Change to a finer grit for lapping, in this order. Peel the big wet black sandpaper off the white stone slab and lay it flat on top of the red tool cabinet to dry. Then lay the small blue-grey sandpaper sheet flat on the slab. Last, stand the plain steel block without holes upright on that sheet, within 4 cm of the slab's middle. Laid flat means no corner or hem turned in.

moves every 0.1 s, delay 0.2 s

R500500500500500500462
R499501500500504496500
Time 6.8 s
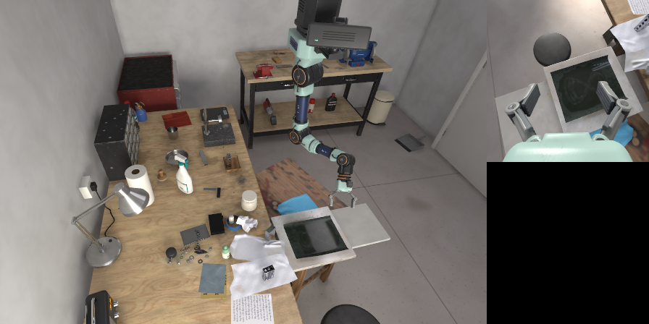C542 R619789482492573432400495506096e575751580

R498503501499509491500
R495505502498517483500
R493508503498525475500
R491509504498530469500
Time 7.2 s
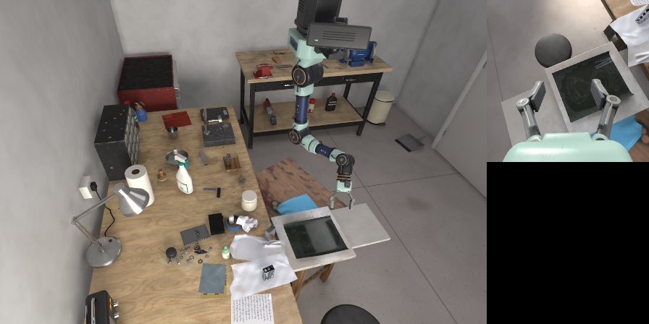C542 R619789482493573432401505515073e575751581

R491510504498533467500
R490511504498535466500
R491511504498534466500
R490511505498535465500
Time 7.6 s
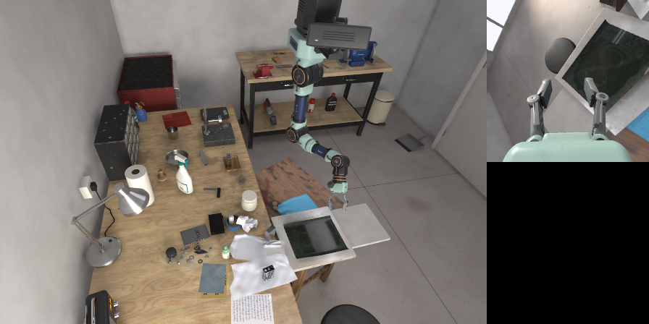C542 R615793484495573432430546554058e572751584

R490510504499535465500
R491510504499534466500
R491511504500535465500
R490511505500535465500
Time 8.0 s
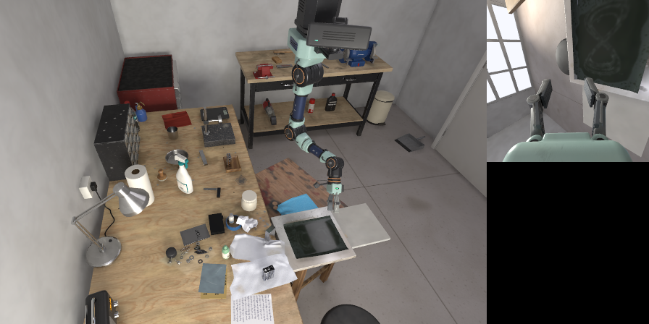C542 R611798485498573432495568573058e570751588

R491510504500535466500
R490511504501534466500
R491511504501535465500
R491510504501535465500
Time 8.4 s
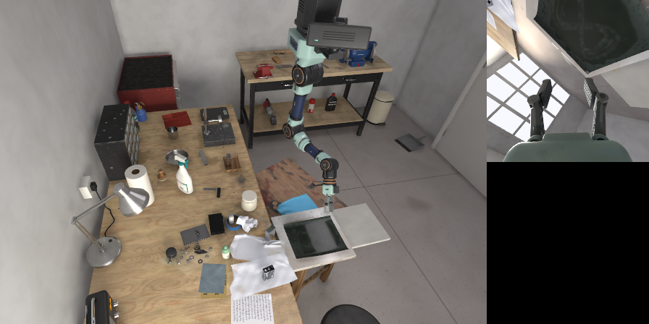C542 R606803487501574432570548553058e567750592

R491510504501534466500
R490510504502534466500
R490510504503534466500
R490511505503535465500
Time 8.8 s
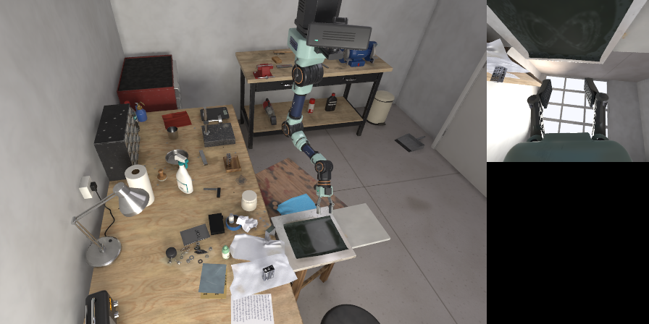C542 R603807489504573432599508514058e567750595

R491511505503534466500
R491510504503535466500
R491510504504535466500
R490511504504535466500
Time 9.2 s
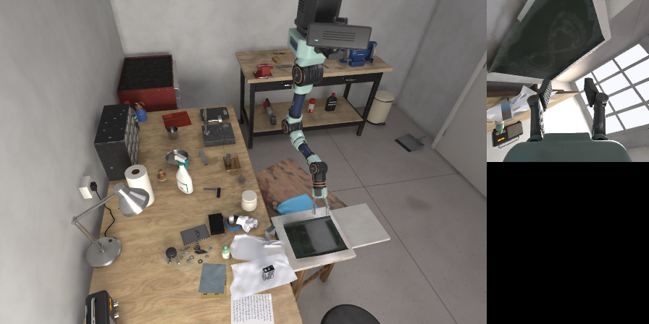C542 R598812491507574433578454458058e566750598

R490510504504534467500
R491510504504534467500
R491510504505535466500
R491511504505535465500
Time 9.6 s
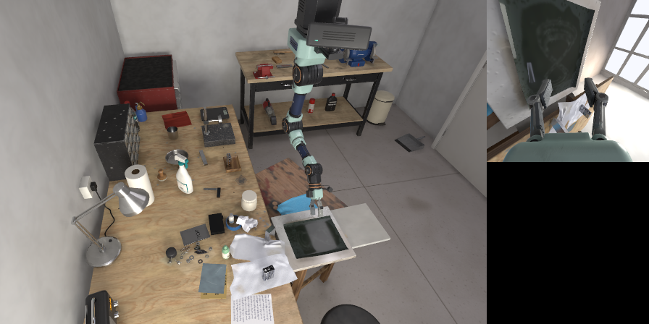C542 R594817493509573433517432428058e567749601

R491511504505534466500
R490510504506534467500
R490510504506534467500
R490512504506534466500
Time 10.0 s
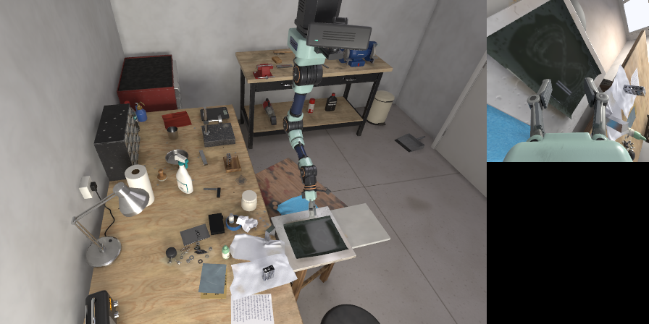C542 R591821494512573433455444431058e568749602

R491514504507534467500
R493520500506529472500
R496529495504521479500
R498529492502512488500
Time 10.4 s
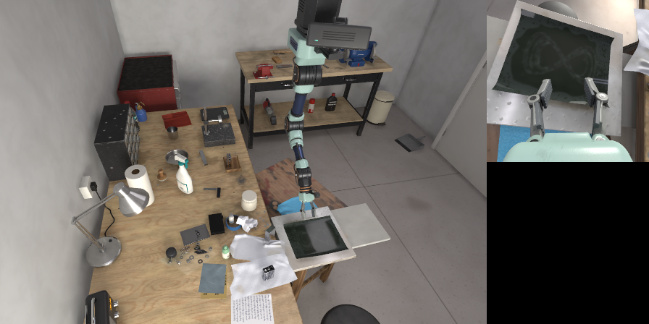C542 R587827496514573433408485464058e570749602

R500524493
R501514496
R501505498
R500501500
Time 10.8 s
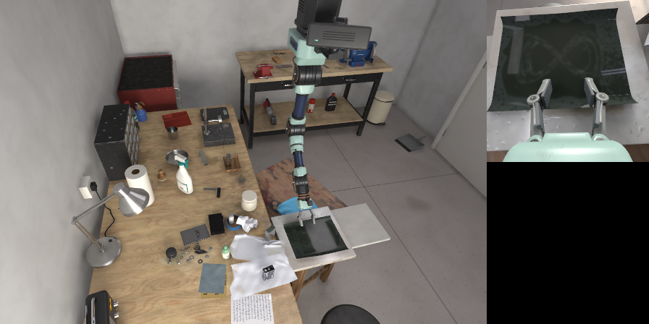C542 R586838493515572433402500478058e571750594

hold
hold
R499501500501500500500
R499502500
R499503501
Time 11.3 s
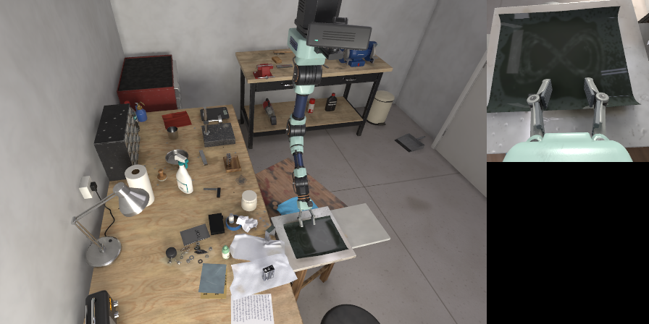C542 R586839493515573433403500478058e571751592

R498504502
R498504501
R498504500
R498505501
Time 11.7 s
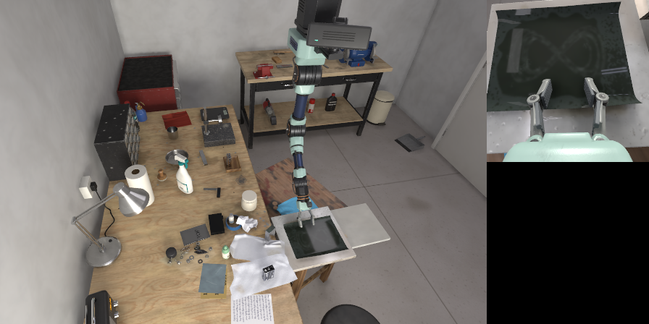C542 R586840493515573433403500478058e572751592

R499505501
R500505500
R500500500
hold
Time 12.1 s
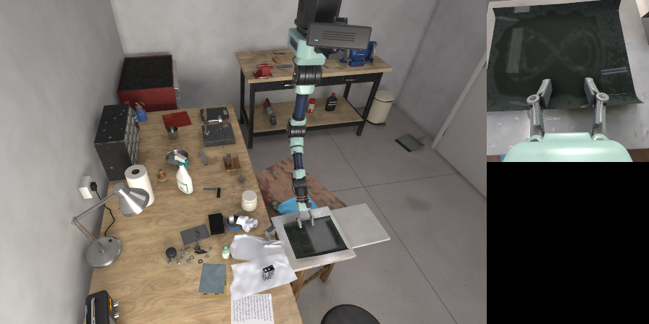C542 R585841493515573433403500478059e572751591

hold
hold
hold
hold
R500501500
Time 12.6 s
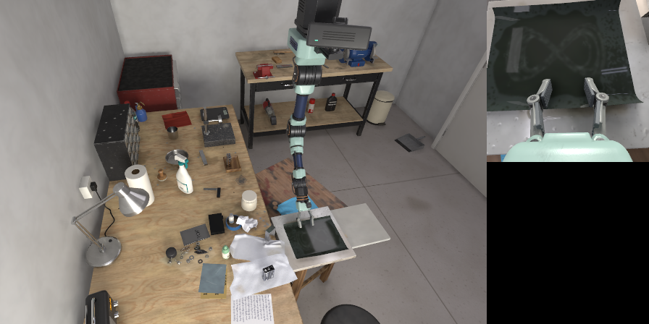C542 R585841493515573433403500478058e572751591

R500502500500500500490
R500502500500500500490
R500501500501500500490
R500502500501500500490
R500502500500500500490
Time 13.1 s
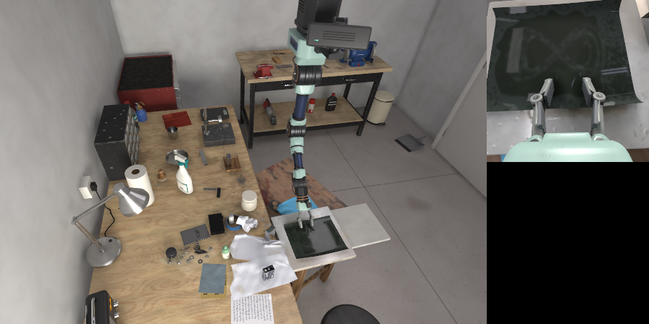C542 R585841493515573433403500478048e572751591

R500502501500500500490
R500503502500500500490
R500503502501500500490
R500503502501500500490
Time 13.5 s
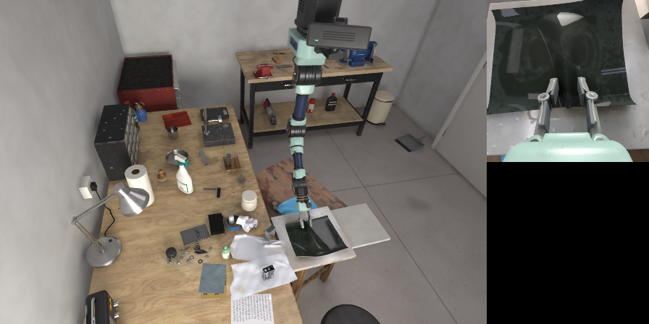C542 R585841493515573433403500478030e572751591

R500503501501500500490
R500503502501500500490
hold
R500503502
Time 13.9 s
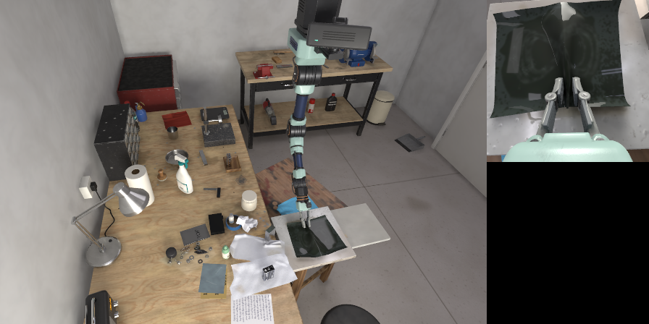C542 R585841493515573433403500478011e572751591

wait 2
R500502502501500500494
R500501502501500500494
R500500501
R500499501
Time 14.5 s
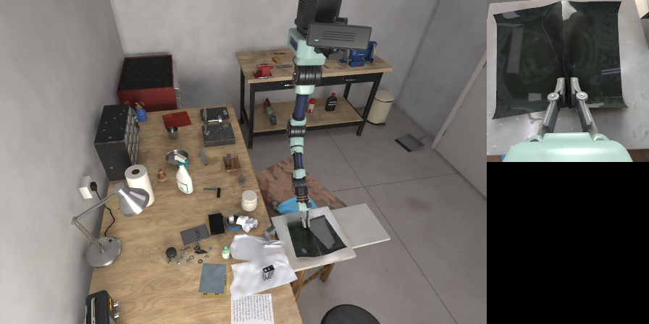C542 R585841493516573433403500478002e572751591

R500498501
R500496501
R500489498500498500500
R500480496500497500500
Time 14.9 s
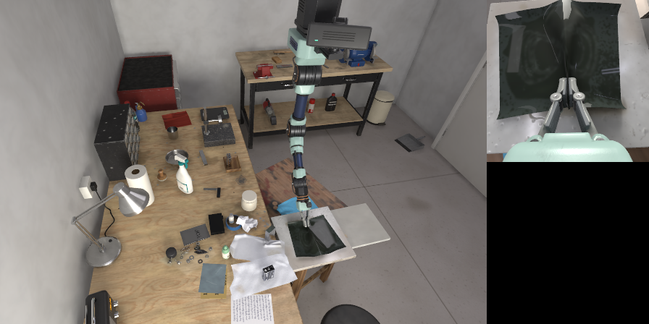C542 R585840493516573434403500478002e572751592

R499469492500496500500
R498461490500495500500
R495456488499495500500
R492455488499496500500
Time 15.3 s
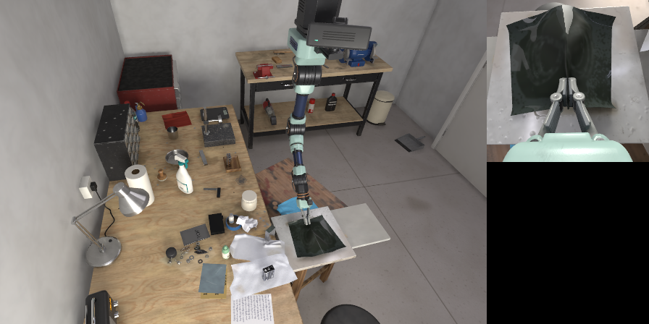C542 R585830491519573435404500473002e572750597

R487454488500497500500
R482454488
R477455487500501500500
R473456488499503500500
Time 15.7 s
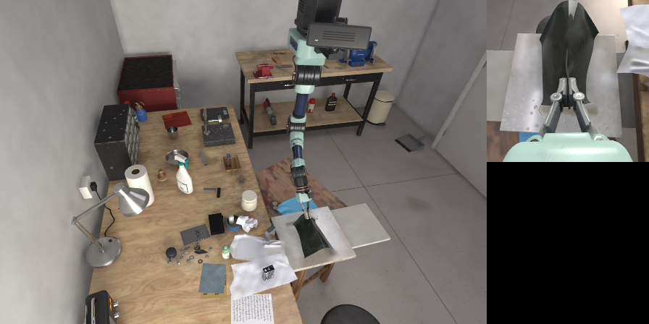C542 R582813487522573436405500468002e573750598

R468456488499504500500
R465458489500505500500
R463459490500506500500
R461460492500506501500
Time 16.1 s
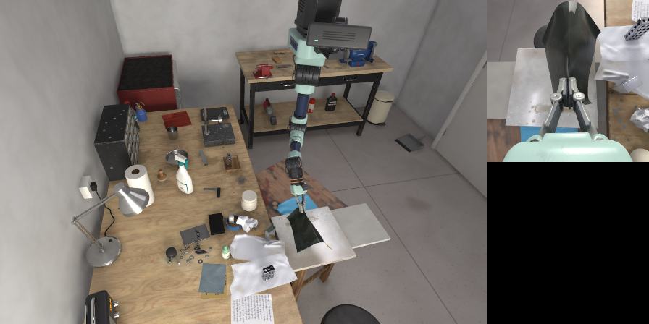C542 R570794483520573435404500471002e575750595

R459462494500507501500
R458463496500507500500
R457464499500507500500
R455464500500508500500
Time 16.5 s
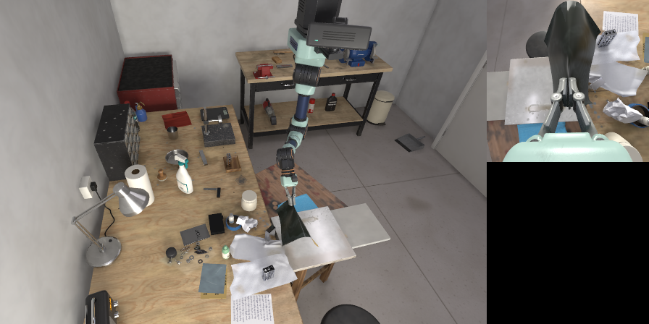C542 R554776480514573433402500479002e574751588

R455467502500508500500
R454468504500508500500
R453468505501508501500
R451469507501509501500
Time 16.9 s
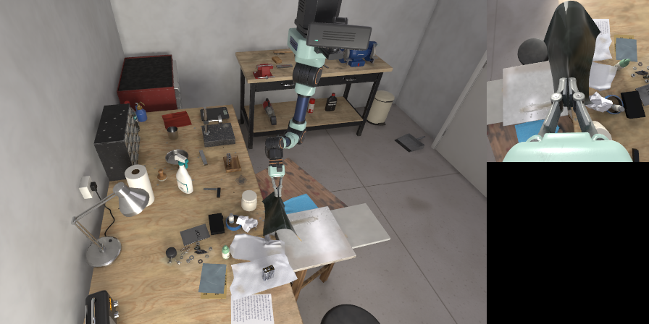C542 R535761480507573432401500490002e569751579

R451470509500509500500
R452472511500509500500
R452473513500510500500
R451475517500511500500
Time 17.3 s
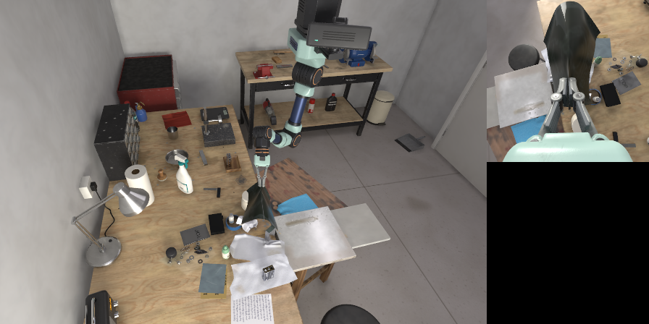C542 R515748484499573432400500502002e559749570

R452478521500511501500
R452479524501511501500
R453481527501511500500
R454483529500512500500
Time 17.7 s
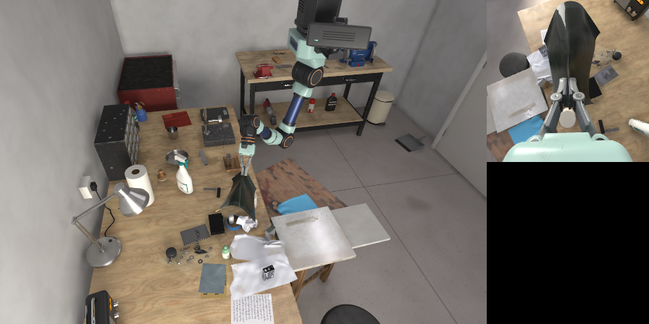C542 R493737493487573433402500518002e545745565

R454485532500512501500
R455487534500512501500
R457489535500513500500
R457489536500513500500
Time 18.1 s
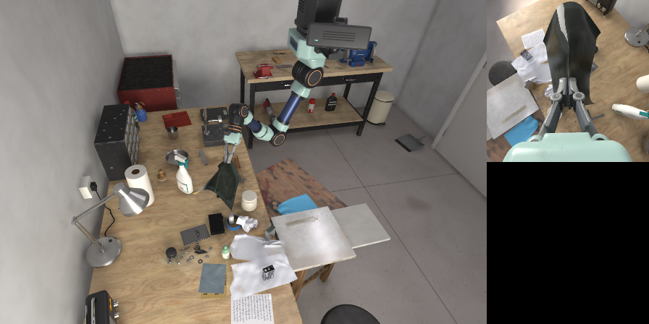C542 R474730506477573436406500534002e535741567

R457489536501512500500
R457489536501512501500
R460489534500512501500
R462490532500512501500
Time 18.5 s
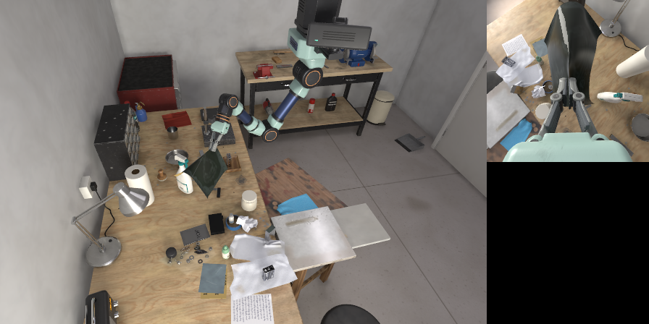C542 R458726520468573440412501548002e528738570

R471493524500509500500
R481495516500506500500
R491498508
R497499502
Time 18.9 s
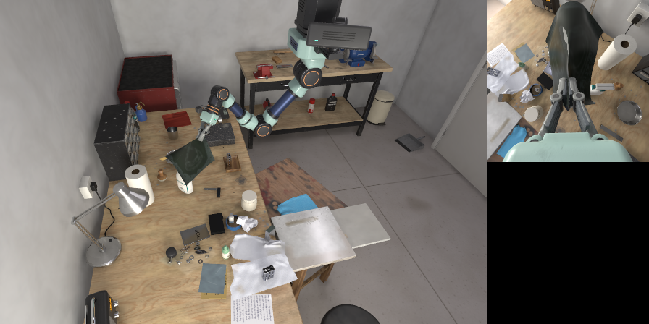C542 R443722533459573446421501561002e520733574

R499499500501501501500
hold
hold
hold
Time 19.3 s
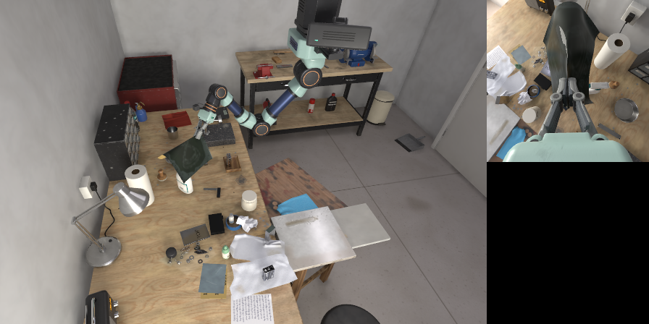C542 R440721535457573447422500563002e519732575

hold
B498499499
B493496497
R500500500 B486491493
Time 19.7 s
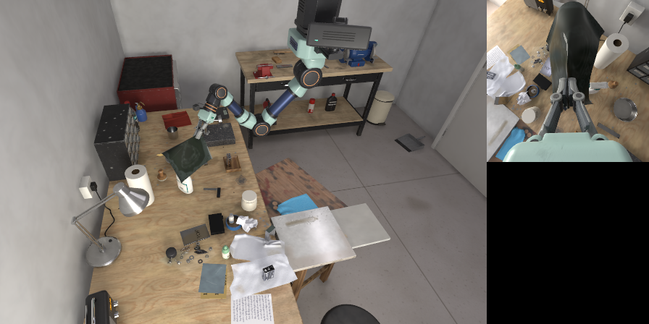C542 R440721535457573448423500563002e518732575

B479487490
B473483486
B467480484
B461476481
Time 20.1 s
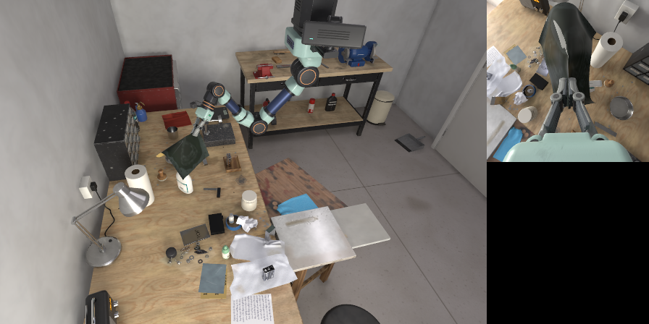C542 R435721542456573449424499565002e514733580

B456473479
B452471477
B448468474
B444466472
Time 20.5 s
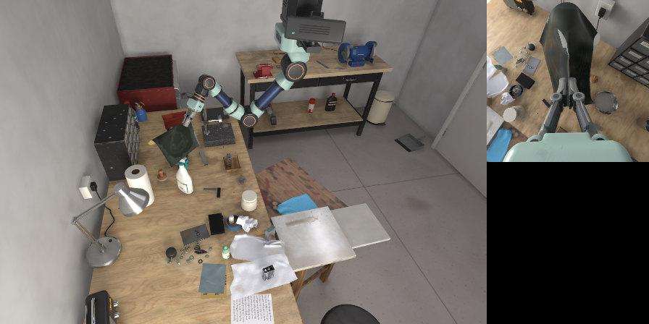C542 R420721563453573451428500569002e501733597

B441465471
B439464470
B438463470
B439463470
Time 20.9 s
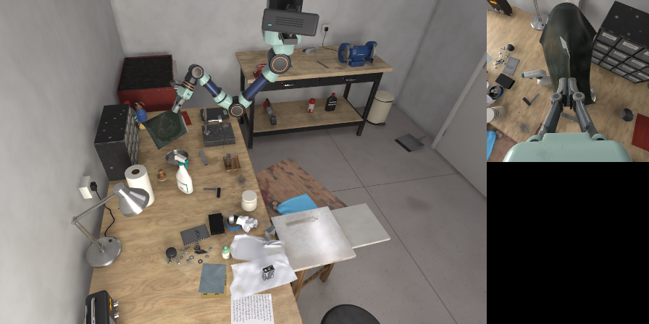C542 R401721596449573455433500574002e484733623

B439463470
B440464471
R500500500500500500500 B440464471
B443466472
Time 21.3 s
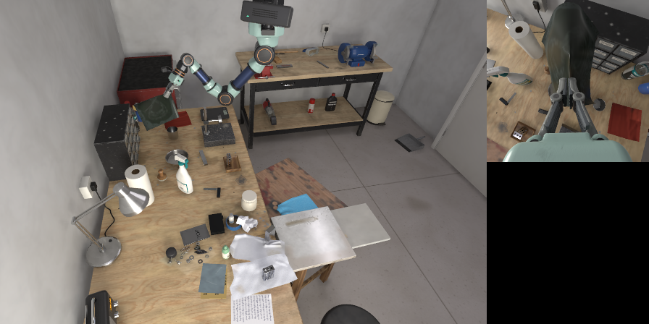C542 R382721634445573459440500580002e468732654

B446468474
B451470476
B454472477
R500500500 B460475480
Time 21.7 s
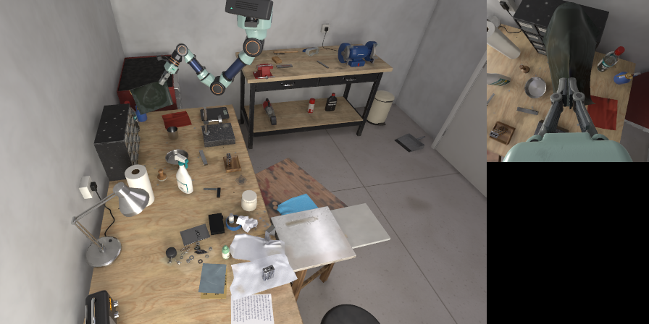C542 R368721672442573464447500585002e455732684

B465479483
B472483486
B477486489
B484489492
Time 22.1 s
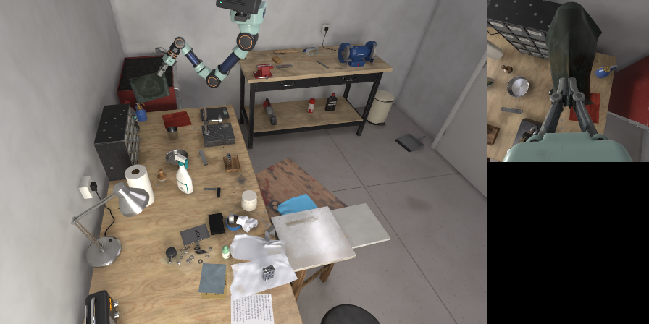C542 R359721702440573468453500588002e446732710

B490494495
B496497498
B497496498
B494490495
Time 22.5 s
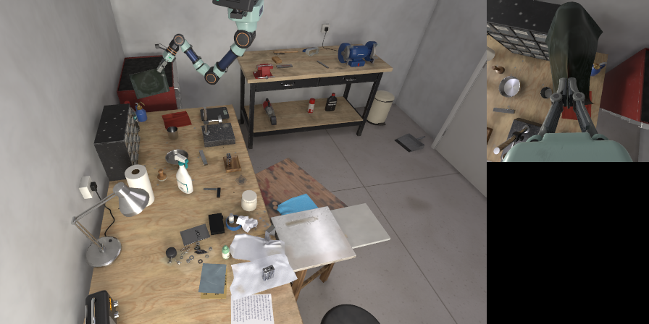C542 R356721712439573469455500589002e444732716

B489483491
B484476488
B480470485
B476465482
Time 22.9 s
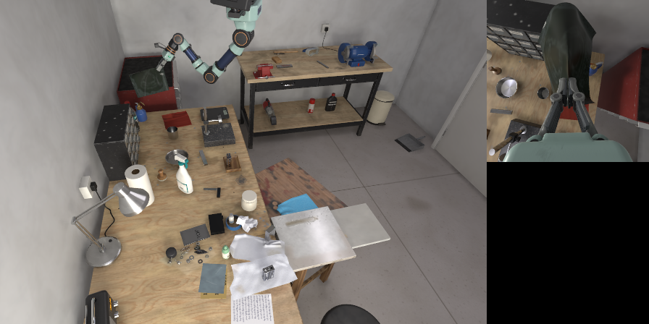C542 R353721717439573470456500590002e441733720

B472460479
B469455477
B466451475
B464449474
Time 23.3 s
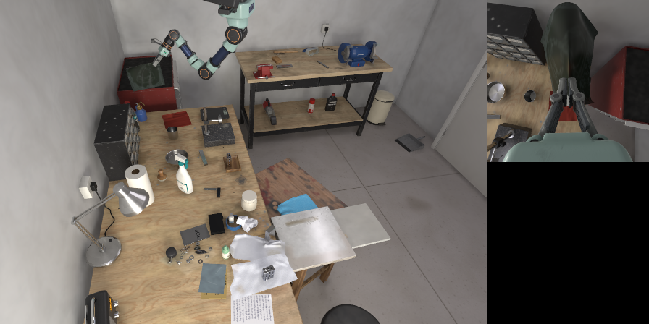C542 R341721741437573474462500592002e427733742

B461445471
B460444470
B459441469
B458440469
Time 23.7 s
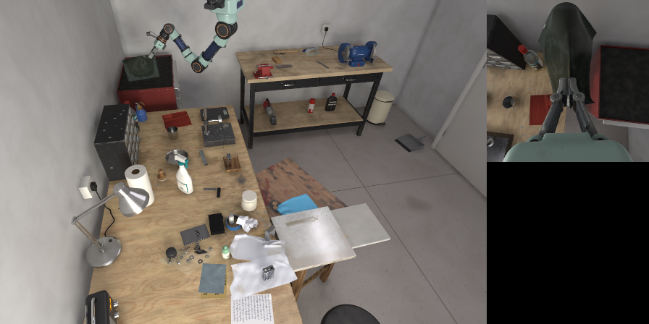C542 R326721774435573479469500595002e411733769

B459441470
B459442470
B459442470
B462445471
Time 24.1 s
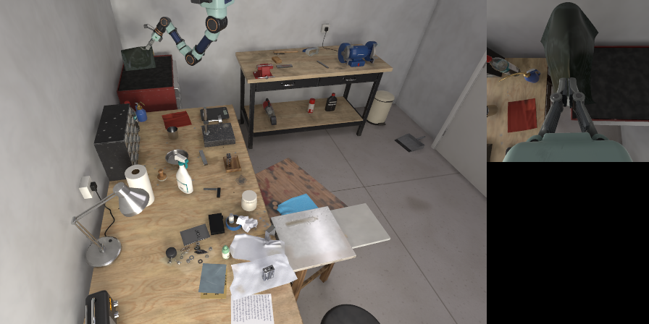C542 R312721812434573485478500598002e397733800

B465449473
B466451474
B468455477
B472460480
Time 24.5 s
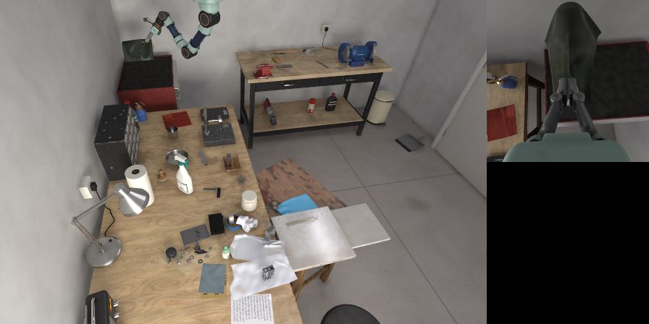C542 R303721849432573491486500599002e387733828

B476464482
B479469484
B483476487
B488483491
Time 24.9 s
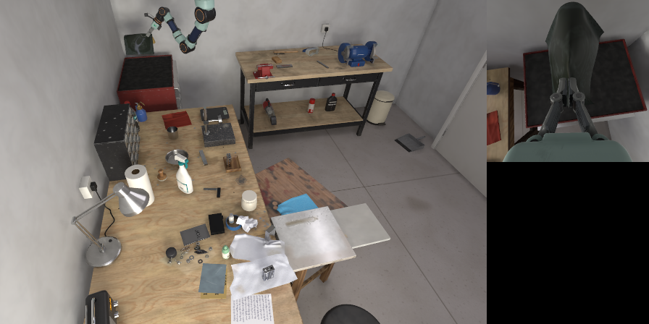C542 R299721873432573494492500600002e382733844

B493489494
B497495497
hold
hold
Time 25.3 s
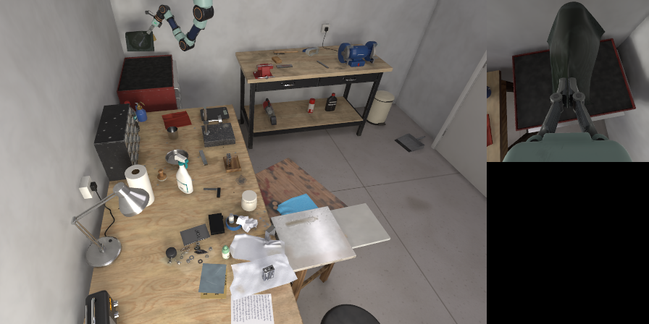C542 R297721886432573497495500600002e379732854

hold
hold
hold
hold
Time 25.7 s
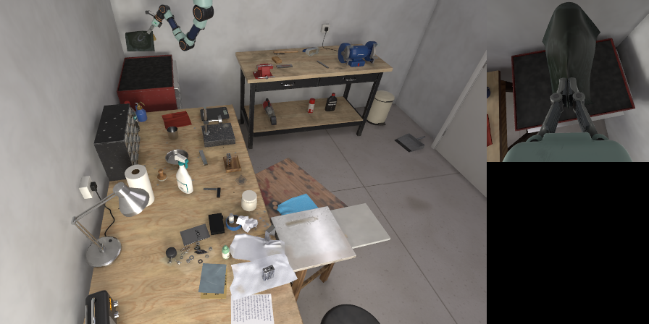C542 R297721886432573497495500600002e379733855

R499509499
R499521498
R498535497
R497545496
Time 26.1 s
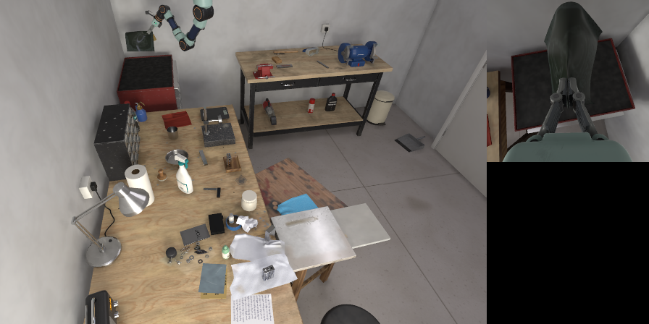C542 R297722886432573497495500600002e380733854

R497551496
R497555496
R497555495500500501500
R497556495
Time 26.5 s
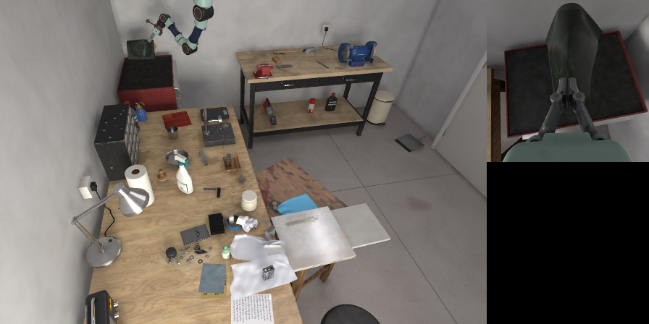C542 R295743884432573496495500600002e388740846

R497554496
R497552496
R498548497
R499544498
